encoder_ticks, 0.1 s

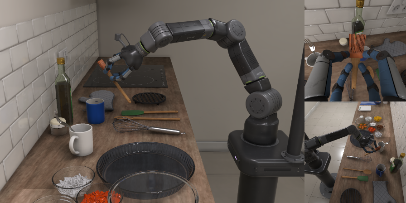R joints 47 32 84 88 106 -59 14, 661 50 242, 75 -18 -64, -58 -63 -51, 34, tips 0 -30 146, 33 3 146, 2 20 146, -20 -1 146. Camera 516 1296 563, -1 -94 -33, -100 1 1
2588,2407,2998,3044,3250,1381,2206,34,0,-30,146,33,3,146,2,20,146,-20,-1,146

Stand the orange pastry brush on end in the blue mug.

2589,2392,2940,3056,3119,1462,2318,19,0,-17,141,13,-7,138,-2,8,140,-9,7,141
